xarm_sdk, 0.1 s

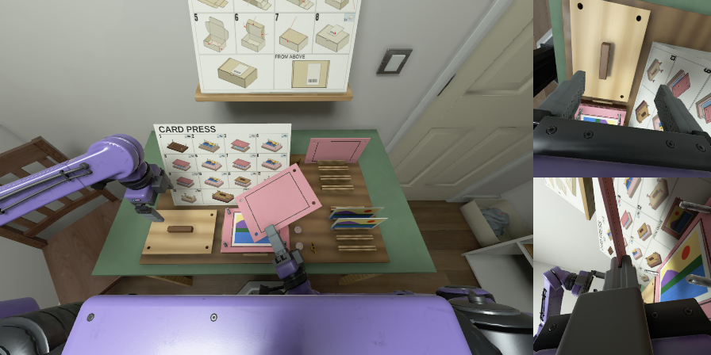R 306 -12 133, 89 44 15, 28 -25 -93, 3. L 375 299 177, 0 0 -100, 100 0 0, 94. Base. Head 0 57. Camera 120 0 703, 54 0 -84, 0 -100 0
right.set_servo_cartesian([306.1, -12.4, 133.2, -80.7, -20.3, -66.9])
right.set_gripper_position(27)
left.set_servo_cartesian([374.9, 299.0, 176.6, -179.9, 0.0, 89.9])
left.set_gripper_position(850)
base.move(0.0, 0.0, 0.0)
head.move(0.1, 57.3)

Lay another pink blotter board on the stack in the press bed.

right.set_servo_cartesian([291.0, 42.5, 117.2, -86.7, -8.5, -78.5])
right.set_gripper_position(0)
left.set_servo_cartesian([374.7, 299.1, 176.5, -179.9, 0.0, 89.9])
